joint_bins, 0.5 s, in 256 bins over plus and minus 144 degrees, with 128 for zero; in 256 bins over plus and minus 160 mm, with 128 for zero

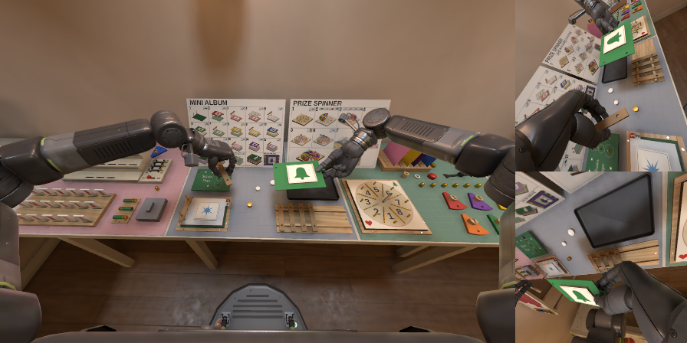R joints 93 47 -108 70 145 -87 74, 449 -194 196, -50 86 -6, 0 -7 -100, 0, tips 15 41 124, 24 53 125, 6 53 125, -10 43 56, -22 41 51. L joints 90 49 -93 107 90 -50 -3, 464 112 173, -1 0 -100, -49 87 1, 16, tips 15 -29 125, 24 -59 126, 6 -60 126, -10 -40 63, -21 -39 57. Torso joints 316. Base. Head 0 47. Camera 85 0 605, 66 0 -75, 0 -100 0

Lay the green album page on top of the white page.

128 128 128 128 128 128 128 0 128 128 128 128 128 128 128 128 128 128 128 128 128 128 128 128 128 128 128 128 128 128 1 128 126 127 128 128 128 128 128 128 128 128 129 128 128 128 128 112 242 128 128 128
